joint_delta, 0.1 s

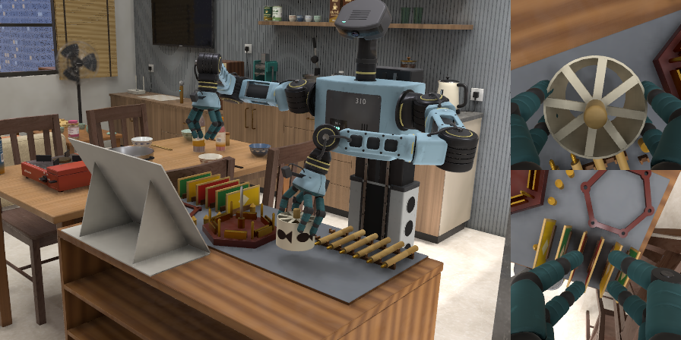R joints 70 85 -47 119 97 -101 105, 404 -354 239, 16 6 -98, 33 -94 0, 24, tips 19 -20 131, 19 20 131, -19 20 131, -19 -20 131. L joints 77 44 -79 104 69 -78 130, 536 133 108, 33 -12 -94, -35 -94 0, 83, tips 19 50 131, 19 -50 131, -19 -50 131, -19 49 131. Torso joints 694. Base. Camera 1582 962 590, -71 -66 -25, -68 73 2

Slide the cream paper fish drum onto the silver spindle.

R499501500500500501500501t500499500i500501500m500501500r500500500 L556449524491541434529485t500494501i500512501m500513501r500488501 B500500500
